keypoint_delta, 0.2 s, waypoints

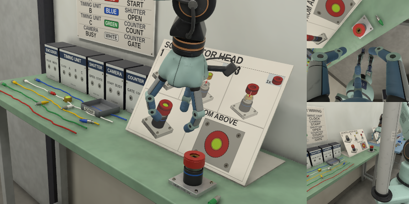R 59 280 733, -6 97 25, -44 20 -88, 61, tips 0 -40 146, 33 19 146, -33 19 146. Base. Camera 460, 1 33 95, 100 -4 0

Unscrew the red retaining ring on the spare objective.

R517514520528512471483497486t500498500i503502500m497502500 B500500500
